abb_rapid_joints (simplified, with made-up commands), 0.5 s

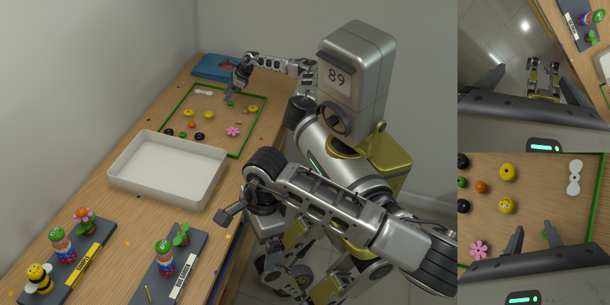R joints 100 129 -107 68 -69 58 -50, 106 -754 78, 48 -16 -86, -32 -95 -1, 42. L joints 152 40 -120 101 136 -97 51, 358 186 400, 0 0 -100, 0 -100 0, 110. Torso joints 356. Base. Camera 563 589 1069, -24 -69 -69, -95 33 1
T_ROB_R: MoveAbsJ [99.9,128.6,-107.3,67.5,-68.8,57.7,-50.0], v10, fine, tool0;
T_ROB_R: g_MoveTo 41.9;
T_ROB_L: MoveAbsJ [152.3,39.9,-119.8,101.0,136.3,-97.3,51.4], v10, fine, tool0;
T_ROB_L: g_MoveTo 110.0;
Set_torso [356.3];
Set_base [0.0,0.0,0.0];

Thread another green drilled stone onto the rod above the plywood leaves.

T_ROB_R: MoveAbsJ [105.2,127.8,-112.1,59.2,-68.1,56.9,-55.0], v100, fine, tool0;
T_ROB_L: MoveAbsJ [152.2,39.9,-119.9,101.1,136.2,-97.2,51.5], v10, fine, tool0;
Set_torso [357.3];
Set_base [0.0,-0.1,0.0];
